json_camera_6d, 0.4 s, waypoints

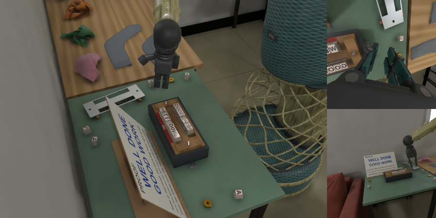R -6 -105 1110, -7 50 86, 11 -85 51, 26. Camera 822, -2 -71 -70
{"arm": {"position": [-0.006, -0.105, 1.110], "rotation": [-0.991, -0.131, -0.008, 0.109, -0.855, 0.508], "gripper": 0.026}}

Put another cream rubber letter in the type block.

{"arm": {"position": [-0.036, -0.141, 1.168], "rotation": [-0.725, -0.650, 0.229, 0.682, -0.629, 0.375], "gripper": 0.026}}
